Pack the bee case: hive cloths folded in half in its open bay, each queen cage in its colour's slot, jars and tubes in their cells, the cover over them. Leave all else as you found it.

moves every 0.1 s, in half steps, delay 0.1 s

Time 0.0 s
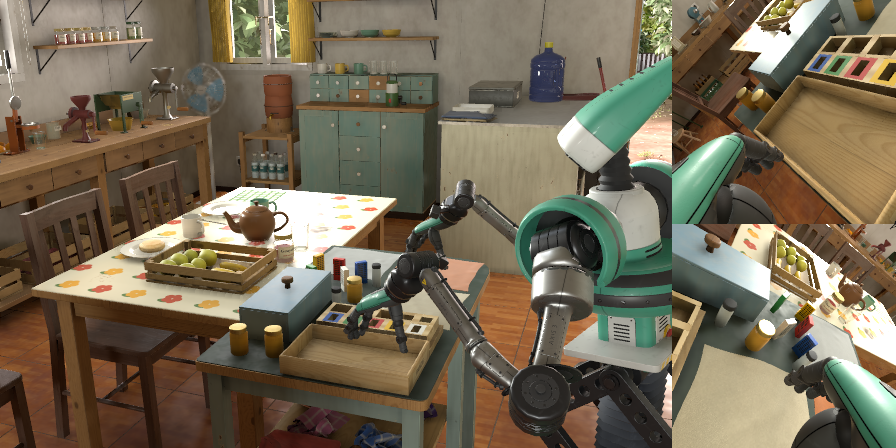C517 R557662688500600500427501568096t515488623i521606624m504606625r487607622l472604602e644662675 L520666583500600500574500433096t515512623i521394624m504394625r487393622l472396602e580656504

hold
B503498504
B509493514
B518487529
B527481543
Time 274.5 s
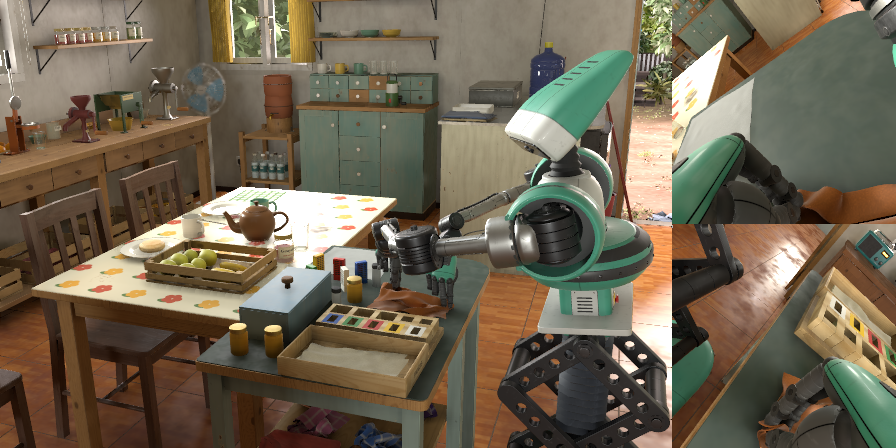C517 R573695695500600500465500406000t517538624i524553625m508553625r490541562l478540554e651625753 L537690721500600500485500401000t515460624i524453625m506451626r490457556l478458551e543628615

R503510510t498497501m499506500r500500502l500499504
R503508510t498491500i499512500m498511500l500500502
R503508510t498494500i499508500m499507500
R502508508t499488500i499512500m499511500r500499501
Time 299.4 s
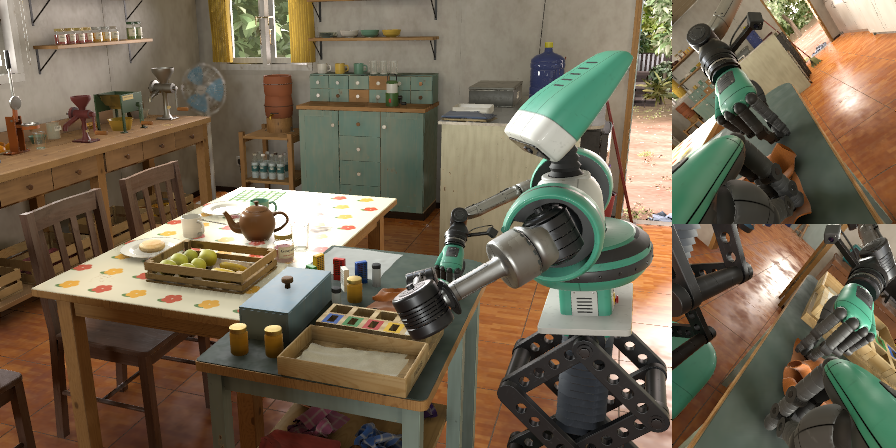C517 R580696712497600492465492407000t516554619i525549625m505548623r490543556l478541551e663618752 L566696681511595529467531411000t515452622i524453625m506452624r490457556l478458551e540641564

R500474496t498491502i501501500r500499502l501500501
R499478494502500499500t498488502i502504501m500507503r500500502l501499502
R497482493504500498500t497485503i502507501m499509504r500499505l501498503
R493484490505500497500t497478503i502514503m500516504r500500504l500499503
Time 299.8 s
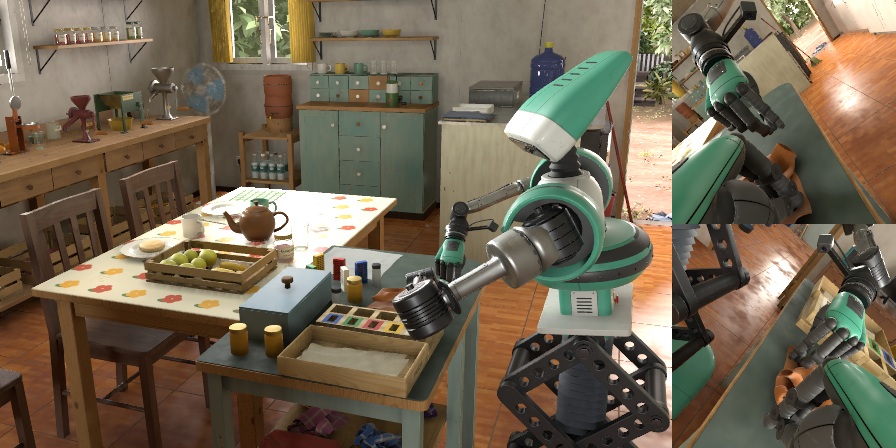C517 R580691711498600493465493407000t516552618i526549625m505547622r490542560l479540554e664617752 L566696681511595529467531411000t515452622i524453625m506452624r490457556l478458551e540641564

R492488488t497482504i502509503m499512505r500500504
R493492486504500498500t497480503i504516503m500514503r500500502l500500502
R493494486504500498500t500493501i501507501m501504500l500499502
R493498486504500500500t501492501i500509499m501508499r500499501l500499502
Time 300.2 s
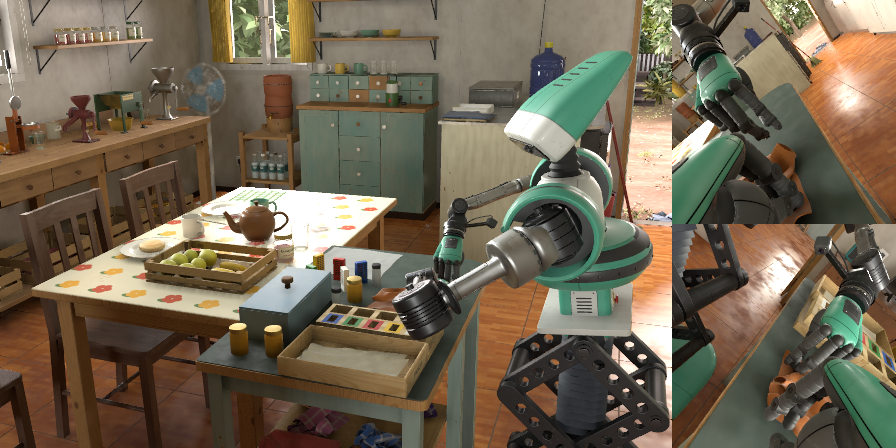C517 R579688709499600496465496406015t512531621i529562628m504562627r490541564l479539557e662617753 L566696681511595529467531411000t515452622i524453625m506452624r490457556l478458551e540641564

R493500486504500500500t501499502i498504500m501502500r500499501l500500502
R493500486504500498500t501494502i499509500m501506500
R493498486t501498501i498502499m501502500
R493500486502500499500t501493500i498505498m500507499e486498502
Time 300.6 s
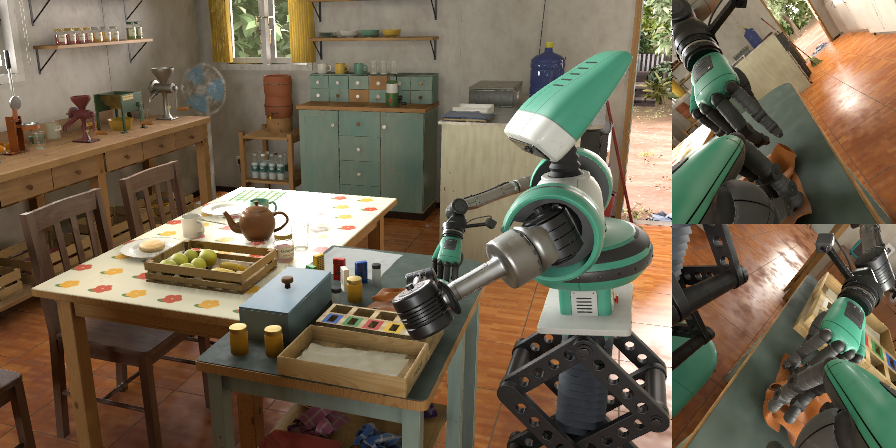C517 R577688706500600499465499406028t514526623i527570628m506567626r490540566l478539560e660619753 L566696681511595529467531411000t515452622i524453625m506452624r490457556l478458551e540641564

R493500486502500499500t501493500i498506498m500507499
R496500491
Rt500497501
Rt500499501i499500499m501501500
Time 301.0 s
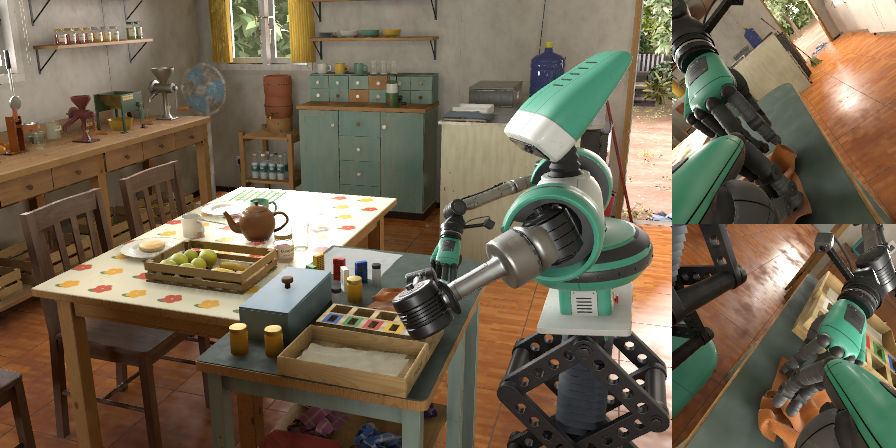C517 R576688703500600500465500406041t515519623i525575626m506575625r490540566l478539560e658619753 L566696681511595529467531411000t515452622i524453625m506452624r490457556l478458551e540641564

hold
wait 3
R495512498
R490524498
R492530497
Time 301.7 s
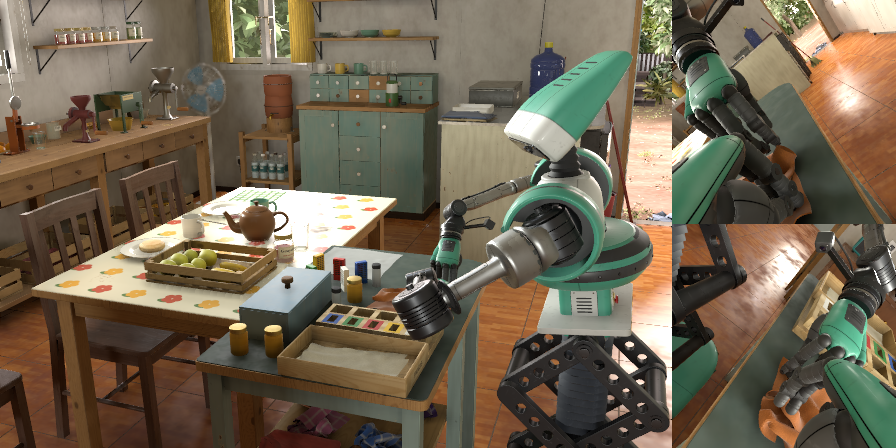C517 R576690703500600500465500406041t515518624i524575625m507575625r490540566l478539560e656620753 L566696681511595529467531411000t515452622i524453625m506452624r490457556l478458551e540641564

R497530499
R500528500
R498522501
R498512501
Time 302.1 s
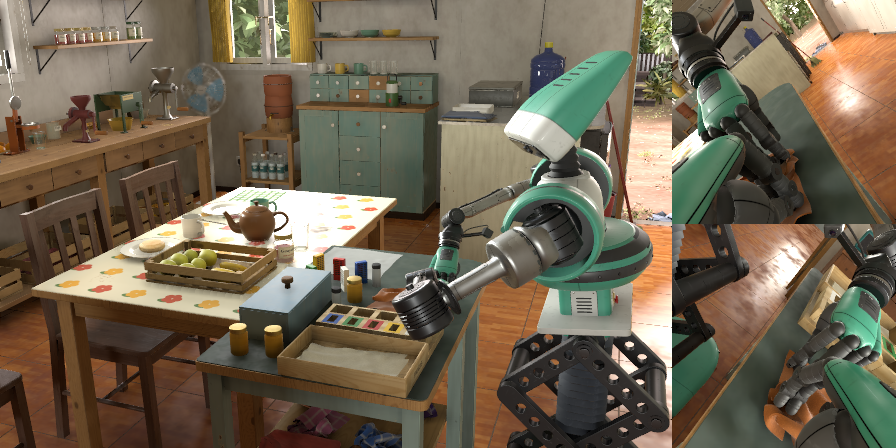C517 R575696703500600500465500406041t515518624i524574625m507575625r490540566l478539560e655622753 L566696681511595529467531411000t515452622i524453625m506452624r490457556l478458551e540641564

Ri500501501
Ri500502501
hold
R501506502t500505500i500496500m500496500
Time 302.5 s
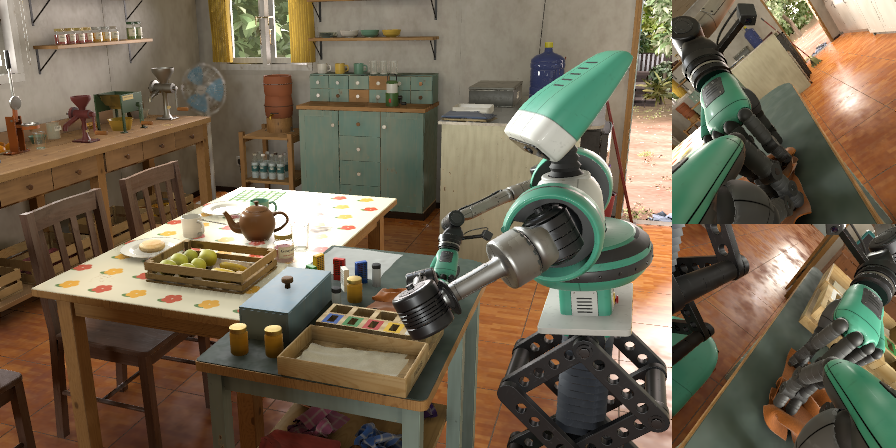C517 R575696703500600499465499406041t515518624i524574625m507575625r490540566l478539560e655622753 L566696681511595529467531411000t515452622i524453625m506452624r490457556l478458551e540641565

hold
Ri500496500m500496500
Rt500504500i500496500m500496500
Rt500504500i500496500m500496500
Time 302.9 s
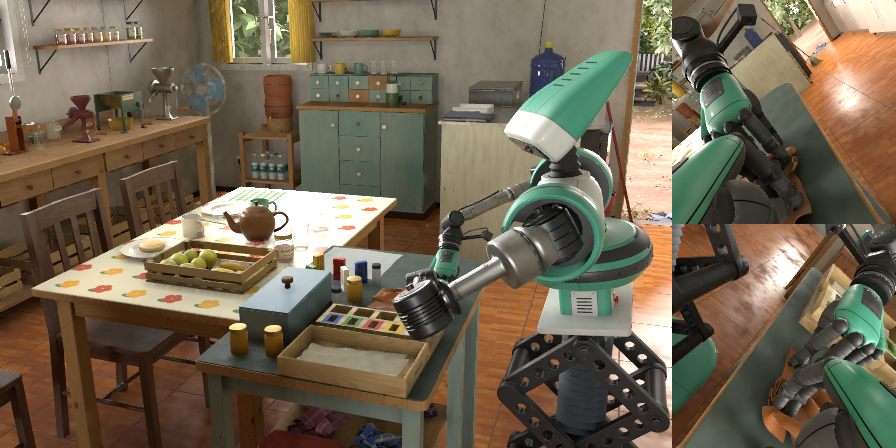C517 R575696702500600499465499406034t515523624i524572625m507572625r490540566l478539560e655622753 L566696681511595529467531411000t515452622i524453625m506452624r490457556l478458551e540641565

Ri500495500m500495500
Rt500504500i500495500
Rt500504500i500494500m500495500
Rt500504500i500499500m500495500
